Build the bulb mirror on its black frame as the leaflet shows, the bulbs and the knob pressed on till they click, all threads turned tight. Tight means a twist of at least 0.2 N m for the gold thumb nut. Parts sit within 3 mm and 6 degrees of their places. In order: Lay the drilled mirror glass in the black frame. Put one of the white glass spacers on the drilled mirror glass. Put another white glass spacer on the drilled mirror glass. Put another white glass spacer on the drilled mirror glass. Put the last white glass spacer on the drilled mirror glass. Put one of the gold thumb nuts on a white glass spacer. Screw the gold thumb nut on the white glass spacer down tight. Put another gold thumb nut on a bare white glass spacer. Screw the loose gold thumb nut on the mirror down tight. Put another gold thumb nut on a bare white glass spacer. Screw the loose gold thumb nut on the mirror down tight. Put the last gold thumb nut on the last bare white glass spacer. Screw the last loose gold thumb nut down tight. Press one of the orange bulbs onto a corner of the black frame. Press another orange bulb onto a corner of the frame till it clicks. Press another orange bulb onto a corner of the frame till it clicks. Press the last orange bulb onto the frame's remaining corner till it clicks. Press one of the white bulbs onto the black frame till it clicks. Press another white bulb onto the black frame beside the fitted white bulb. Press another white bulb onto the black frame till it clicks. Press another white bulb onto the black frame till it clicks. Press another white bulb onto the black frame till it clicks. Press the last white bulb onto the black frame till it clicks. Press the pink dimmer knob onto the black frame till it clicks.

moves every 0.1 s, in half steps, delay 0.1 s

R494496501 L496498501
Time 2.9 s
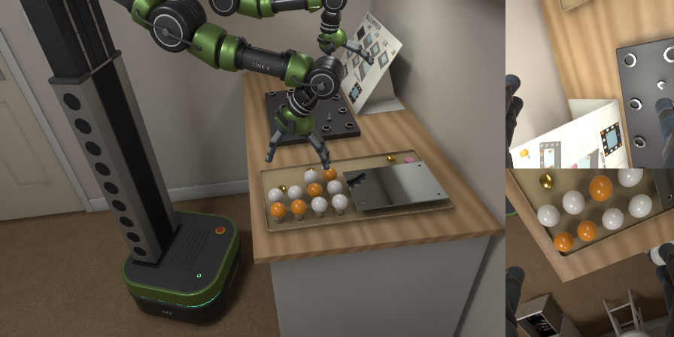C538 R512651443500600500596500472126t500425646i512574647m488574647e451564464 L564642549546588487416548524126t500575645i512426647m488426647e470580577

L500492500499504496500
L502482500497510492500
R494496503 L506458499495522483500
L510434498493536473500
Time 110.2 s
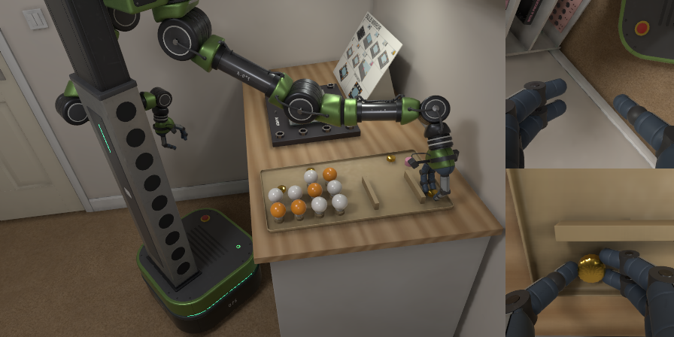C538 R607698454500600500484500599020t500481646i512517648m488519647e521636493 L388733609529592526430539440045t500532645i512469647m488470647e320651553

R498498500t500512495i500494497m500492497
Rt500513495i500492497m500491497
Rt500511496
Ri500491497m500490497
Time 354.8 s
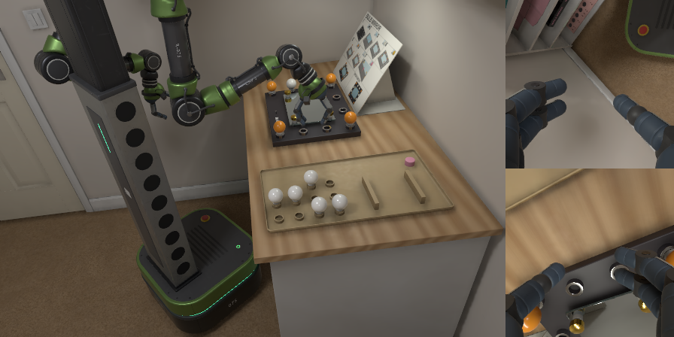C538 R532674524499600502404499529048t500467646i512532647m488532647e434639510 L388693609530592525430539440045t500532645i512469647m488470647e320611553

R519500319498544500500
R519500319498544500500
R519502319498544500500
R521500319496544500500
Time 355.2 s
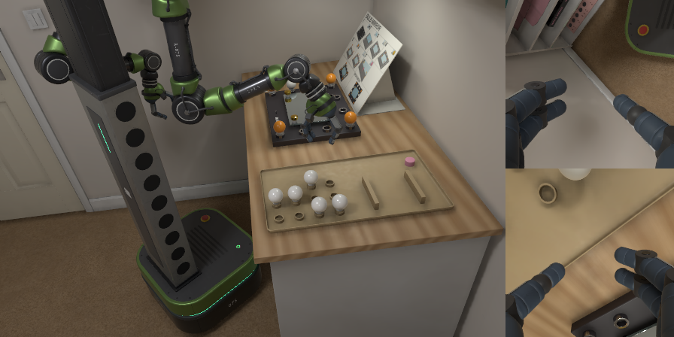C538 R535674492499600502416498554048t500467646i512532647m488532647e439639513 L388693609530592525430539440045t500532645i512469647m488470647e320611553

R521500319496546500500
R521502321496544500500
R518508327496542500500
R516518345498538498500
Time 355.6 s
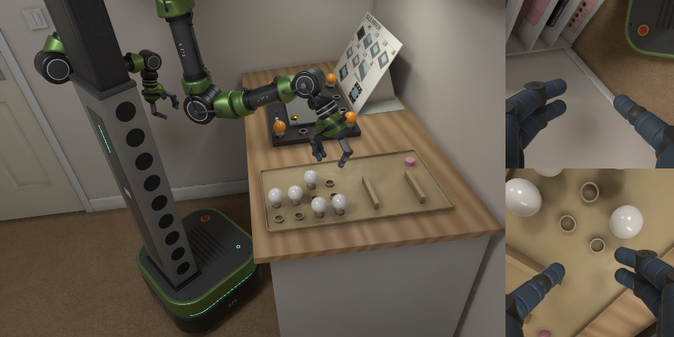C538 R538674468499600501429499570048t500467646i512532647m488532647e448639511 L388693609530592525430539440045t500532645i512469647m488470647e320611553

R511532380498528498500
R508538421498520500500
R505528457
hold
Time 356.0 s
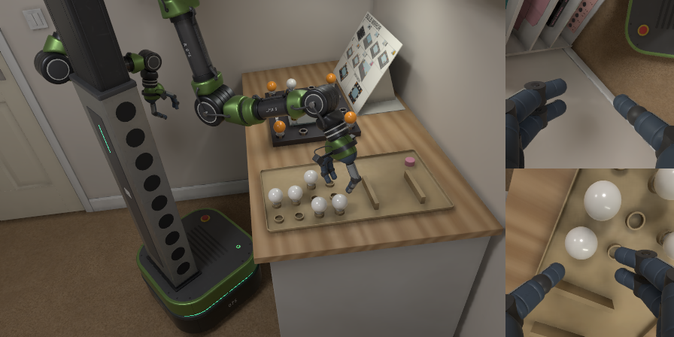C538 R540678447500600501442499581048t500467646i512532647m488532647e457638505 L388693609530592526430539440045t500532645i512469647m488470647e320611553

R501504494
hold
hold
hold
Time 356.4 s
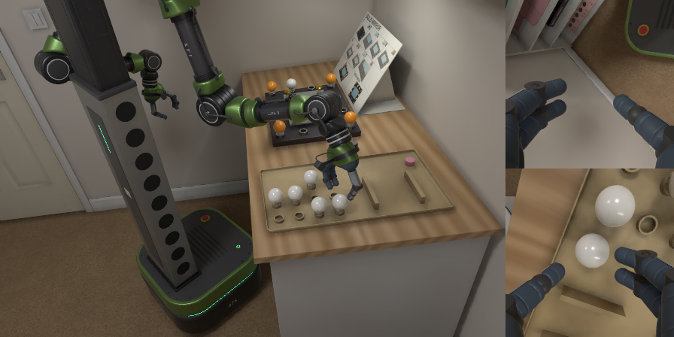C538 R540680445499600501444499583048t500467646i512532647m488532647e458638504 L388693609529592526430539440045t500532645i512469647m488470647e320611553

hold
hold
R498500504
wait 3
R498522502500500498500
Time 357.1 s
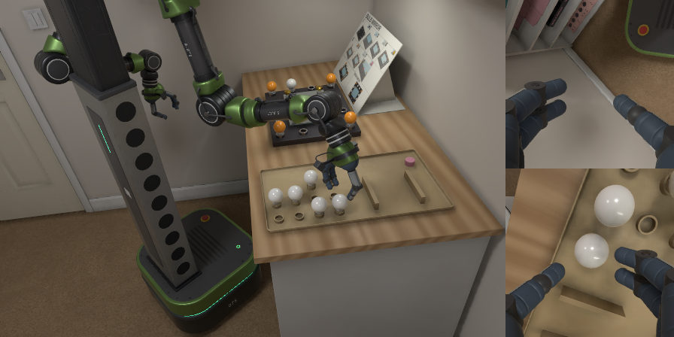C538 R540680445499600500444499583048t500467646i512532647m488532647e458638504 L388693609529592526430539440045t500532645i512469647m488470647e320611553

R496544502
R494558503
R494556501
R496538500
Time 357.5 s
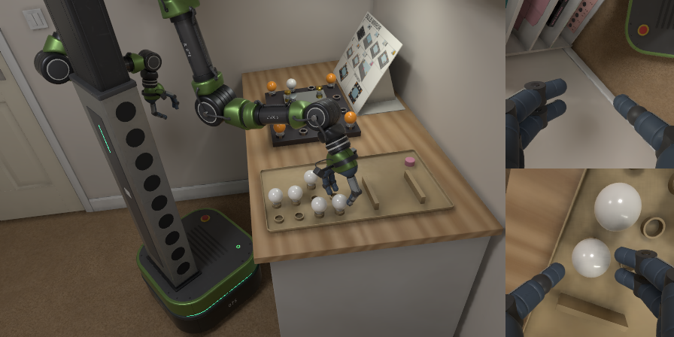C538 R540687445500600501444499583048t500467646i512532647m488532647e457638505 L388693609529592526430539440045t500532645i512469647m488470647e320611553

R498522500
hold
Rt500505500i500495500m500495500
hold
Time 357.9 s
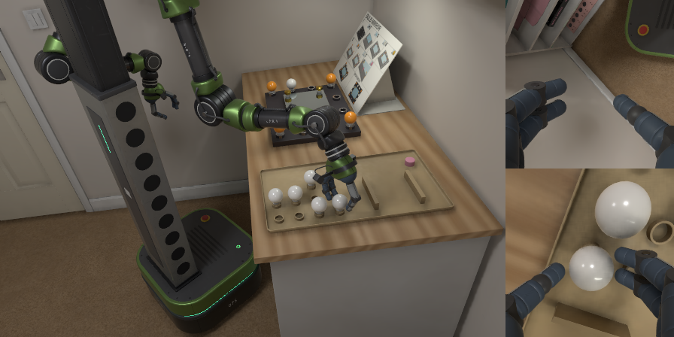C538 R540691445500600501444500583047t500467646i512532647m488532647e457638505 L388693609529592526430539440045t500532645i512469647m488470647e320611553

R498498502498500500500t500506500i500495500m500495500
Rt500506500i500495500m500495500
Rt500501500i500499500m500495500
Rt500502499i500498499m500499499
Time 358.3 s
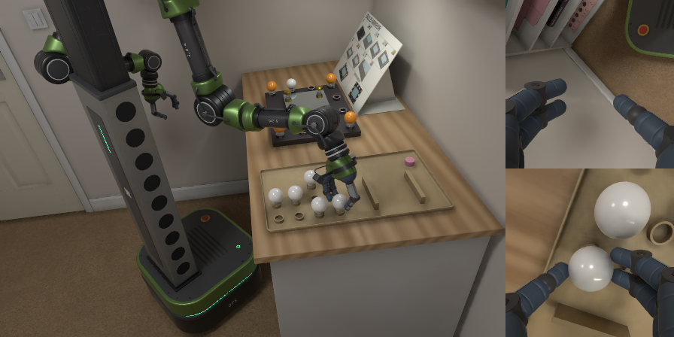C538 R540691445500600500444500583039t500472646i512528647m488527647e456638505 L388693609529592526430539440045t500532645i512469647m488470647e320611553

Rt500505498i500496499m500497499
Rt500509497i500494498m500495498
Rt500510497i500493498m500493498
Rt500509498i500492498
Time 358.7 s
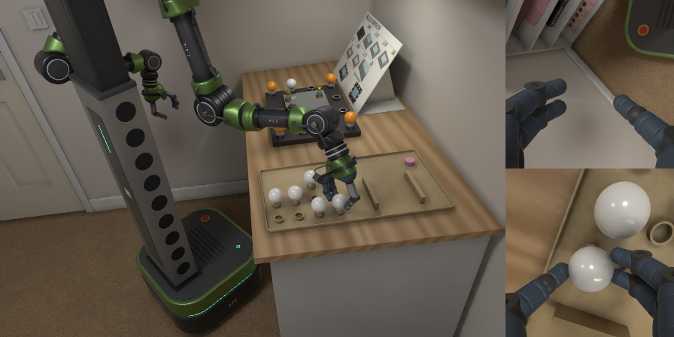C538 R540691445500600500444500583037t500473645i512528647m488527646e456638505 L388693609529592526430539440045t500532645i512469647m488470647e320611553

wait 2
R500468500t500507499i500493499m500494499
R500436504i500494499m500495499
R501412528500494500500t500506499
R498408559500488500500i500495499m500496499
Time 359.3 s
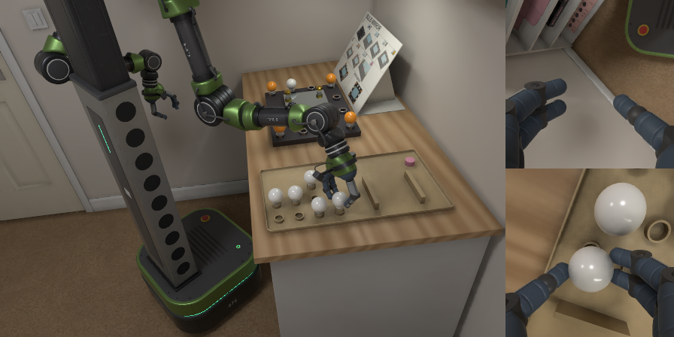C538 R540687445500600500444500583037t500473645i512528647m488526646e457638505 L388693609529592526430539440045t500532645i512469647m488470647e320611553

R499426603500478500500
R498446635500468500500t500505499
R499470663502462500500
R501484675502460500500
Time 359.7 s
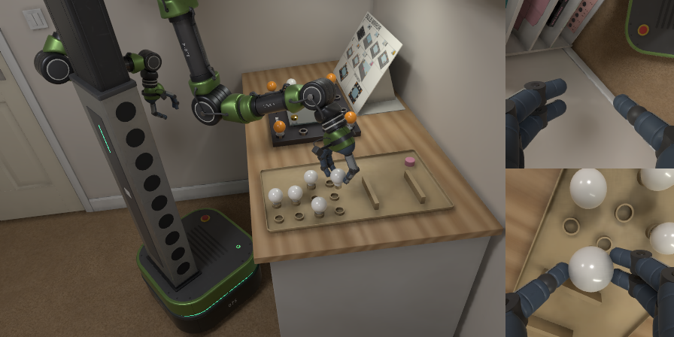C538 R540674461500600499434501575037t500473645i512528647m488526646e451639510 L388693609529592526430539440045t500532645i512469647m488470647e320611553

R499494683502458500500
R500498685502458500500
R500500685502456500500
R500500685502456502500
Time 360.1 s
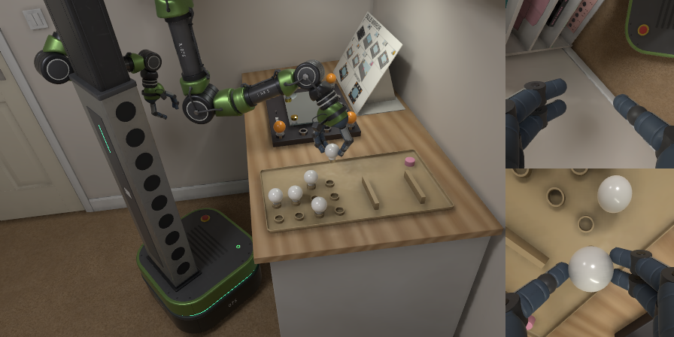C538 R540673486501600499421501561037t500473645i512528647m488526646e444639513 L388693609529592526430539440045t500532645i512469647m488470647e320611553

R500500687502456500500
R500502687502458500500
R500502687502458500500
R500502687502456502500
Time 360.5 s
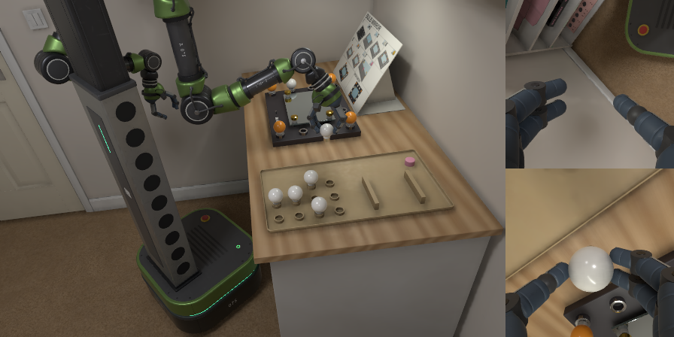C538 R541673518501600499408501538037t500473645i512528647m488526646e442639512 L388693609529592526430539440045t500532645i512469647m488470647e320611553

R500500687502456502500
R500500689502456502500
R500500689502458500500
R500500689502458500500
